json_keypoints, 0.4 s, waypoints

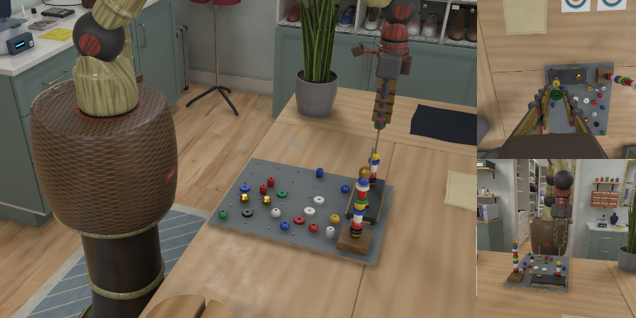R 734 143 240, -1 0 -100, -1 -100 0, 27. Base. Camera 800 -1042 833, -30 79 -53, 94 35 0
{"arm": {"points": [734.8, 143.0, 360.2, 734.4, 166.2, 240.2, 733.9, 119.4, 240.2]}, "base": [0.0, 0.0, 0.000]}

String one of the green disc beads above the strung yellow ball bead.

{"arm": {"points": [734.7, 142.2, 302.6, 734.3, 160.9, 182.5, 733.9, 123.3, 182.6]}}
